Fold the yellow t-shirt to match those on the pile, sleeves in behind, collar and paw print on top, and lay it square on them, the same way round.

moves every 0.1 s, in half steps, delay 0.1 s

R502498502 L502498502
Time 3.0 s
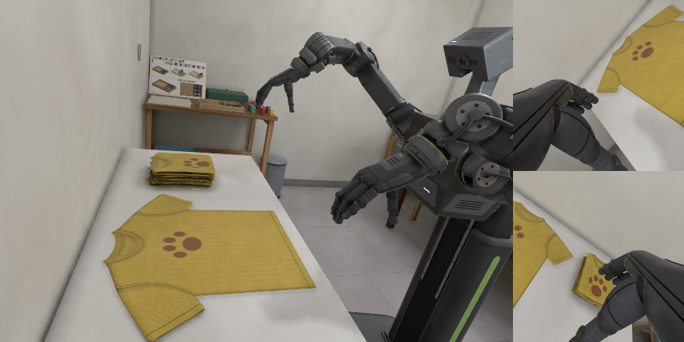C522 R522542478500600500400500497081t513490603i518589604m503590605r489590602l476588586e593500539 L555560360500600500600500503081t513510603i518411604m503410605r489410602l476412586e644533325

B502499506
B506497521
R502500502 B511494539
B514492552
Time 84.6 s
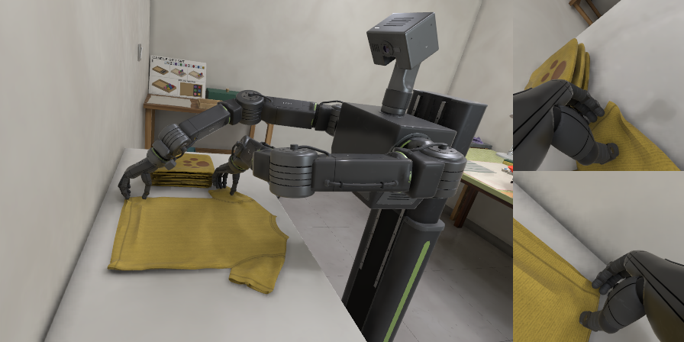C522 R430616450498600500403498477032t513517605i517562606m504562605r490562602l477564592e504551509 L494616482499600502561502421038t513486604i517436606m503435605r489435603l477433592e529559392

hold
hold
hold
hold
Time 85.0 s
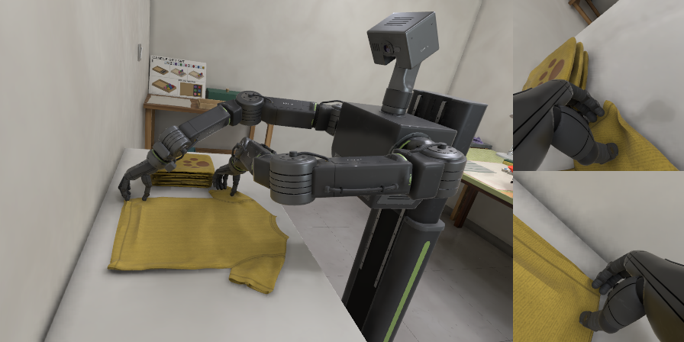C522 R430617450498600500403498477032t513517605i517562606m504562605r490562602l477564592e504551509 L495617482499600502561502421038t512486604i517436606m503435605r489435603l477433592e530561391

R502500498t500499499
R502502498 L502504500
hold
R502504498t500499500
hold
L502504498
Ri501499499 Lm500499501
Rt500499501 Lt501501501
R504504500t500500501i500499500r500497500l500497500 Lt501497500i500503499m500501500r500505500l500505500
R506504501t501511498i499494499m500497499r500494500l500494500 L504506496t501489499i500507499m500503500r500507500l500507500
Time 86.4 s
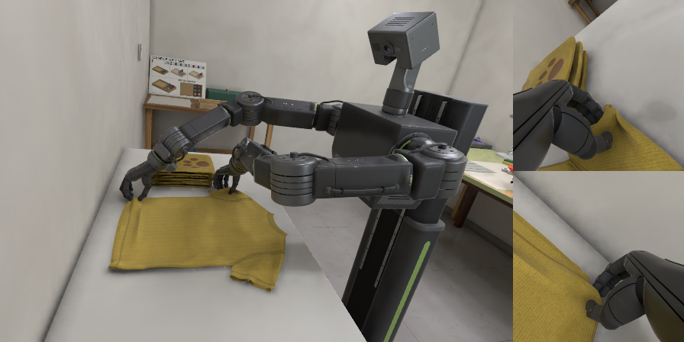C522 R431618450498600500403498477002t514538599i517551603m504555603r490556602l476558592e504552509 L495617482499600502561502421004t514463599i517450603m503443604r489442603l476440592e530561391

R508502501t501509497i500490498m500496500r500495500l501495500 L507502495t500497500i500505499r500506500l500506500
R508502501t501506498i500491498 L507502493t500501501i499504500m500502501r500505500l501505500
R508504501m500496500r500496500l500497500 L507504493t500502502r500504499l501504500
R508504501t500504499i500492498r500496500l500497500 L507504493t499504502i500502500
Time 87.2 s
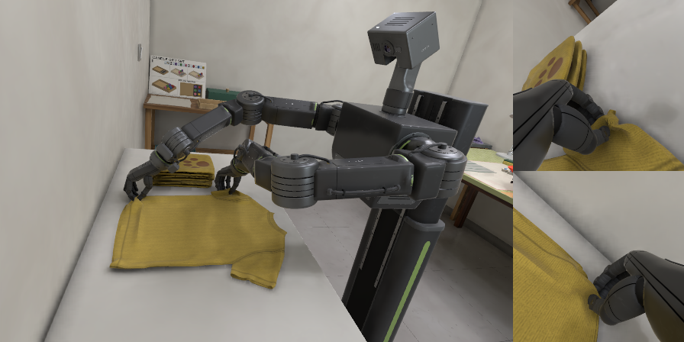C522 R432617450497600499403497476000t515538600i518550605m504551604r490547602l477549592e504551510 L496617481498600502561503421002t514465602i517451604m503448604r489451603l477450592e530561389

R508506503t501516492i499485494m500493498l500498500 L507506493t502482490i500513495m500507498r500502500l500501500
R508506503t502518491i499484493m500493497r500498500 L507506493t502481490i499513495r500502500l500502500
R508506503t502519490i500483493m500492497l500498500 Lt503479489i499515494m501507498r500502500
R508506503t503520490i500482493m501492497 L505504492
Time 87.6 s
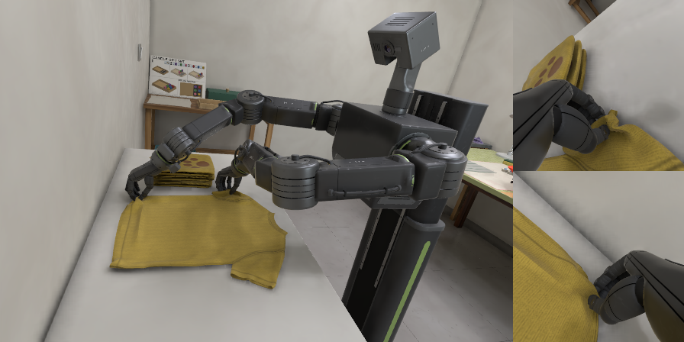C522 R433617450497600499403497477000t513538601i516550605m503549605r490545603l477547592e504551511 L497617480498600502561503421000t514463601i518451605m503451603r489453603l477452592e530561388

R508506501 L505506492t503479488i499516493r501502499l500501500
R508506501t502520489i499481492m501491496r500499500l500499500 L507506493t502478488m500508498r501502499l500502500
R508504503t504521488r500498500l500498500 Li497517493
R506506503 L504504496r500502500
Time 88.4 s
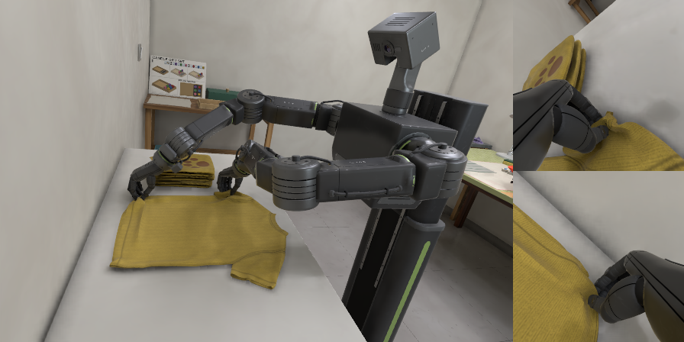C522 R434617451497600499403497477000t514538601i517550606m503549605r490543603l477544592e504550512 L498617479498600502561503421000t513463602i516451605m504452604r490456602l477455592e530561387

Lt503476487i499519492r500502500
Ll500501500
hold
Lm500508497l500501500
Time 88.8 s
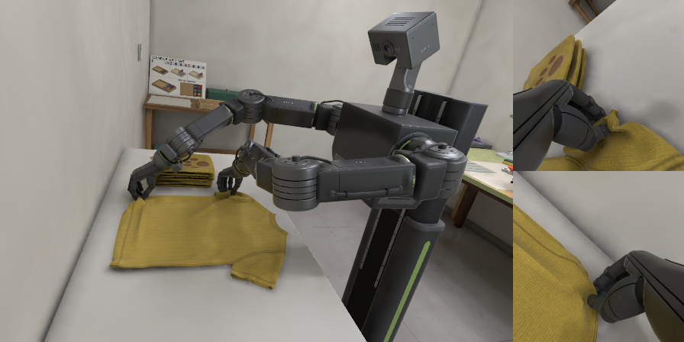C522 R434617451497600499403497477000t515538601i518550606m504549605r490543603l477544592e504550512 L498617479498600502561503421000t515463603i520452606m504452604r490458603l477456592e530561387

Lt502475486m500509497
hold
R502500498 L502500498
R504492498500500496500 L503490494500502500500i497519491r500501500
R504484496502500496500 L503478490500504500500l500501500
R504476496504500496500m499490496 L503468486502506500500
R507472495506500497500 L504458484502510502500i500520491
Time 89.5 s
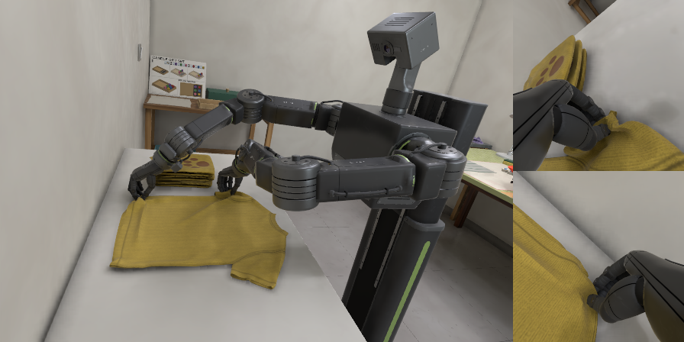C522 R434616451499600500403499477000t515538601i518550606m504549605r490543603l477544592e504549512 L498616478499600502560502420000t514463602i516451606m504453605r490458603l477457592e530560386

R509470493508500499500t502522488r500499500 L506454481506512503500t503475486
R509470489510500501500i499480491l500499500 L507454477508516505500
R508472485514500503500 L507454471511520507500m500509496
R508474483516500504500t502522487i499479491 L508458467513522509500r500501499
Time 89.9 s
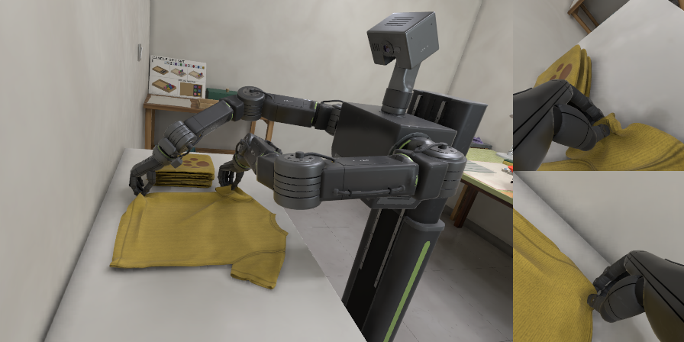C522 R435612450499600504403500477000t514539601i516550606m503544604r490542603l476544592e504547510 L498609475497600505555506417000t513463603i516451606m504453605r490458603l477458592e531557380

R508478481518500504500 L510460463515524510500
R508480479518500504500 L512468459517524508500
R511484475517500506500r500499500l500499500 L513474455517524508500
R511488473519500506500t501521488m501496498 L513480449517524508500e529502435
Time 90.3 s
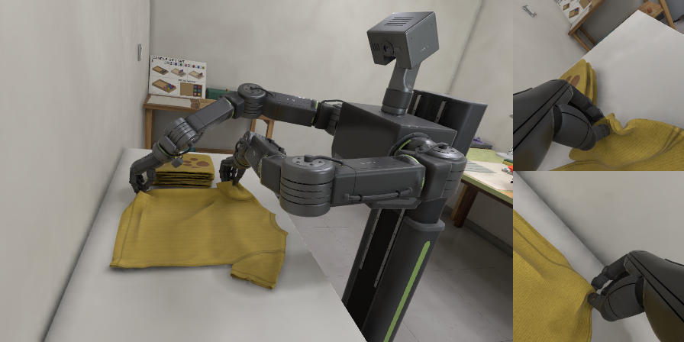C522 R436609447497599513403500477000t515540601i521549606m503543603r490542603l476543592e504544505 L499603470493599513543515411000t514463603i516451606m504453605r490459602l477458592e534556371

R511490471519500506500 L516484445519522508500e533504433
R509492469520500504500 L516488441519522506500e537512434
R509494469520500504500m501495498 L516492439519522506500e541520434
R509496469520500504500 L516498441519522506500
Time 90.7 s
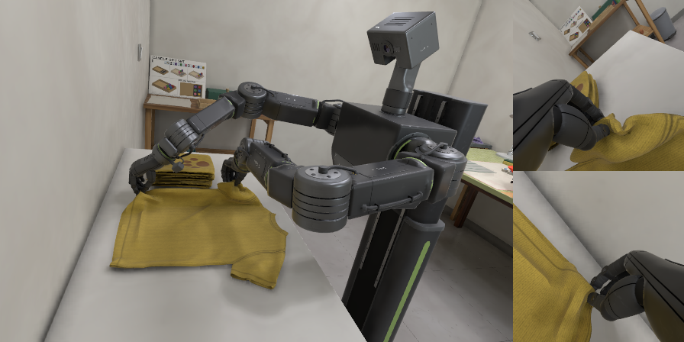C522 R437607443495597523403500477000t516540601i521550606m503543603r490541603l476542592e504543498 L501601462492597524532525409000t514463602i516451606m504453605r490459602l477458592e540557360

R509500471519500506500i495479491 L514504443519522506500
R509502471519500506500 L514510445520522504500
R509506473521500506500t501522487 L514516445522520504500
R509508473521500506500i495479491r500499500 L514520447522520504500i501521491
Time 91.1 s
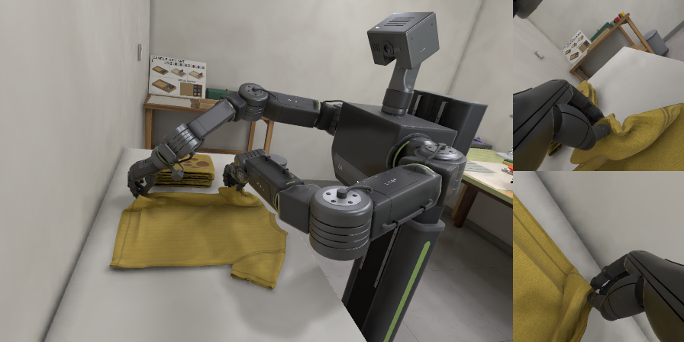C522 R438607439492594533403500477000t516540601i521549606m504543604r490541603l476542592e505544490 L503601453493593535520535409000t514462602i516451606m504453605r490459602l477458592e547565352

R509510475520500504500l501499500 L513524451520520504500
R508510477520500504500m500494497 L513526455518520504500
R508512479518500504500i496478490 L510528459518520502500t503475486
R508512481517500506500 L510528463516518502500r500501500
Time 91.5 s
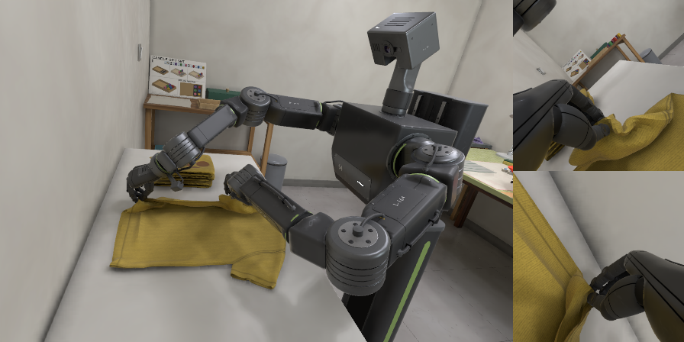C522 R439609435490590543403500477000t516540602i520549607m504543604r490540603l477541592e506546482 L505605446495589545510545411000t514462602i516451606m504453605r490459602l477458592e554575348

R508514481515500506500 L510530465516518502500
R508516481515500506500 L507532469514516501500l500501500
R508518483516500504500e517538458 L509532473514516501500i500522490e515530506
R505514488512500503500 L506528479510512501500e514526505
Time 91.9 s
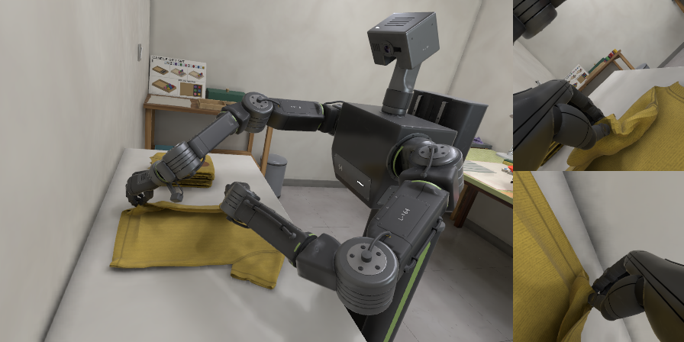C522 R439611432488585551403500477000t515540601i517550607m504543604r490540603l477541592e509550475 L506609441499585553502553415000t514462603i516451606m504453605r489460602l476458592e559582348

R505510492 L503518486506508501500
hold
R504502502502500500500 Lt501475485
hold
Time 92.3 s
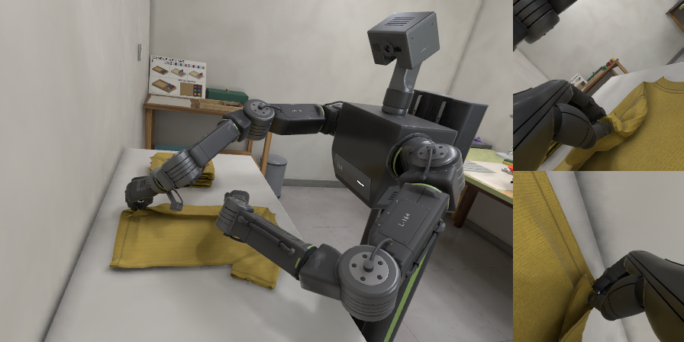C522 R440613431487583554403500477000t515540601i517550607m504543604r490540603l477541592e510552473 L506612438501583556498556417000t516462603i519451606m504454605r489460602l476459592e560584348

hold
R502498502
L502498502
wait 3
R504498504
hold
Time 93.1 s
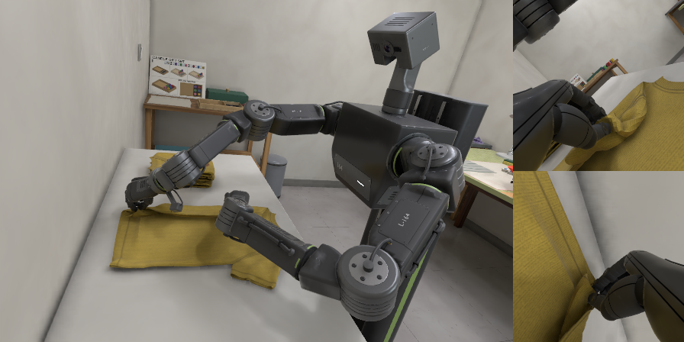C522 R440613431487583555403500477000t515540601i517550607m504543604r490540603l477541592e510552472 L506612438501583556498556417000t516462603i519451606m504454605r489460602l477459592e560584349

hold
R502498504
hold
hold
R502500504 L501500506
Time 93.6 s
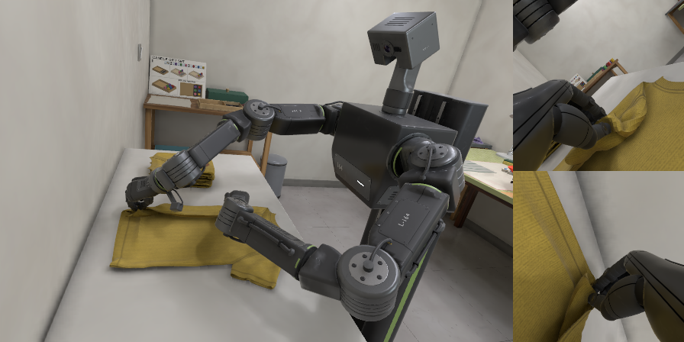C522 R440613431487583555403500477000t515540601i517550607m504543604r490540603l477541592e510552473 L506612438501583556498556417000t516462603i519451606m504454605r489460602l477459592e560584349

R501500506 L501500510
R499500508e499512506 L501500514
R499500510e497518508 L498500516
R499500510e499518512 L498502516
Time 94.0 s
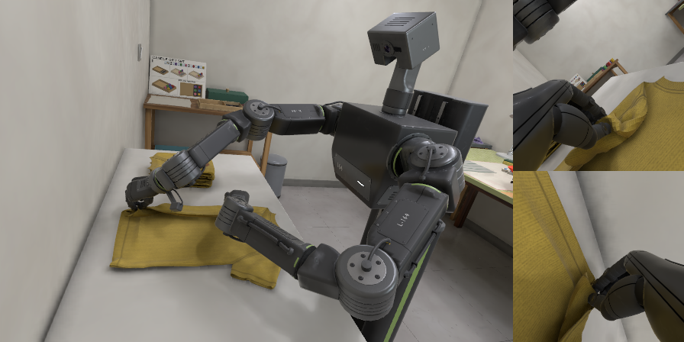C522 R439613432487583555403500477000t515540601i517550607m504543604r490540603l477541592e509553474 L506612440501583556498556417000t516462603i519451606m504454605r489460602l477459592e559585349

R499500510e499514510 L498502516
R499500510e499512508 L498502516
R499500510e499512506 L499500514
Re501512506 L499500510
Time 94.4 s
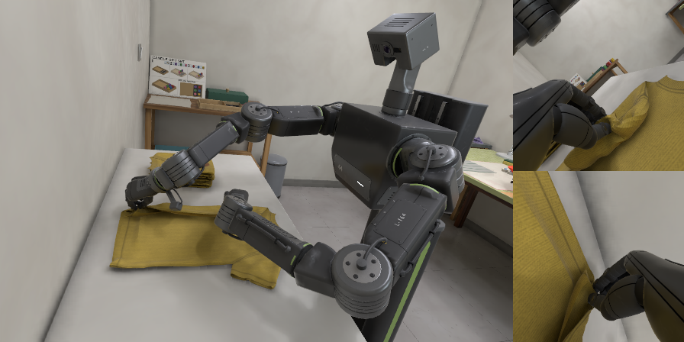C522 R439613433487583554403500477000t515540601i517550607m504543604r490540603l477541592e509555475 L506613442501583556498556417000t516462603i519451606m504454605r489460602l477459592e558585351

hold
L502500504
hold
hold
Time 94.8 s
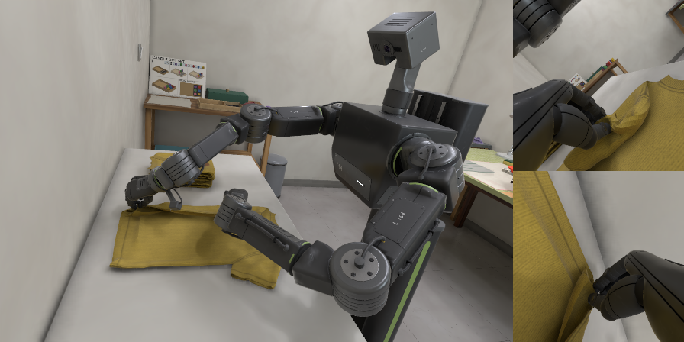C522 R439613433487583555403500477000t515540601i517550607m504543604r490540603l477541592e508556476 L506613443501583556498556417000t516462603i519451606m504454605r489460602l477459592e558585351

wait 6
R502498502t501519490i499480492m500496498r500501500l499501500 Lt500478488i497519492m500507496r500499500l500499500
R500498500498498502500t500507497i500488495m500500499r500504500l499504500 L502498500t499490495i498511495m500503498r500496500l500496500
Rt498492502i499498498m500506501r500510500l499510500 L502498498498500500500t497506501i498501498m500496500r500491501l500491500
R498498500t496491503i498499499l500508500 L502496498496500500500t497508502i499501499m500497500r500493500l500493500
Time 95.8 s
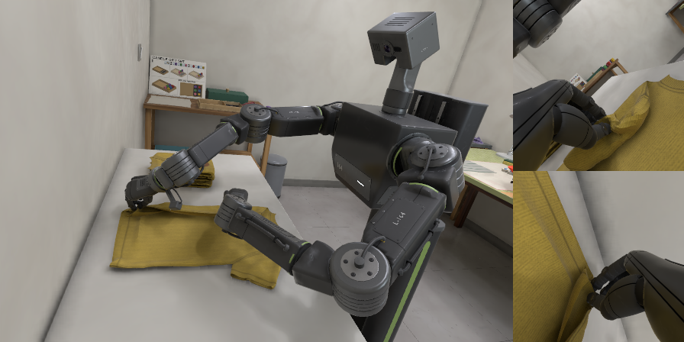C522 R439613433487583554403500476000t515540602i519550606m503544604r490544602l476545592e508556476 L506613443501583556498556417000t515463603i518451606m504453605r489456602l477455592e558585351

R498498500498500500500t497483503i498503499m500511502r500506499l500509500 Lt497515502i499495499m500492500r500489500l500490500
R498498500t498489502i499502500m500505501r500503500l501504500 L502496498496500500500t498510501i500497500m500497500r500496500l500495500
R498498500t499491500i499507500m500507500r500507500l500507500 Lt499509500i500492500m500493500r500492500l500493500
R498496500498500500500t500499500i500502500m500501500r500504500l500503500e503516494 L502496498496500500500t500502500i500497500m500498500r500497500l500497500
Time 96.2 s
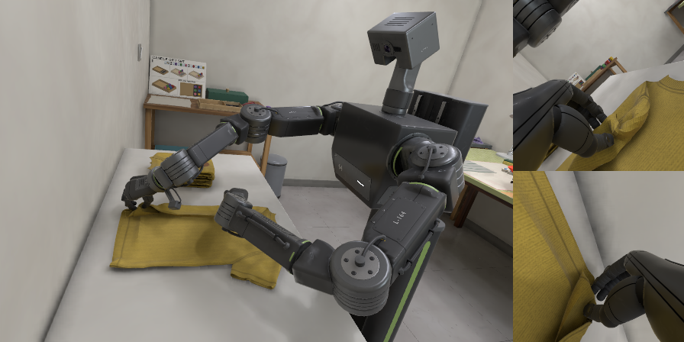C522 R438613433487584553403500476016t512525605i517552605m503553605r490551602l477554592e509556476 L506612442502584554498554416016t512476604i518447605m504447605r489447602l476446592e557584351

R498496500t500496500i500506500m500506500r500508500l500507500e504512496 Lt500505500i500493500m500493500r500493500l500492500
R498498500498500500500t501499500i500502500m500502500r500503500l500502500 L502496500496500502500t500502500i500498500m500497500r500497500l500496500
R498498500498500500500t500494500i500507500m500506500r500507500l500507500 L502496500496500502500t500507500i500493500m500493500r500493500l500492500
R498498500t500498500i500501500m500501500r500501500l500501500 L502496498t500502500i500498500m500498500r500498500l500498500
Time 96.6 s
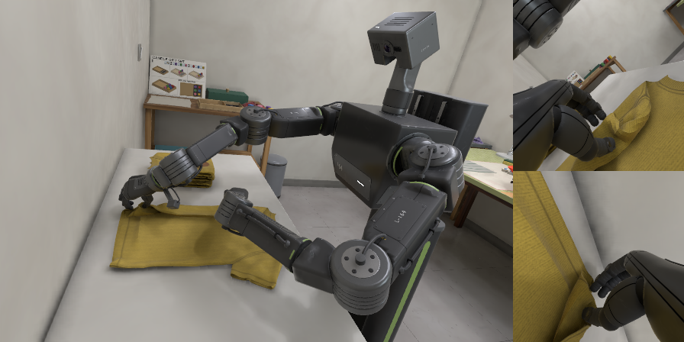C522 R437613432487584553403500476023t513522605i517557605m503557605r490558602l476559592e509557475 L506612442501585552498552415026t512480604i518442605m503441605r489441602l476439592e557583350

R498496500498500500500t500494500i500506500m500506500r500506500l500506500 L502496498496500500500t500507500i500493500m500494500r500493500l500494500
Rt500495500 L502496498496500500500m500495500l500495500
R500498500498500500500
Li500498500
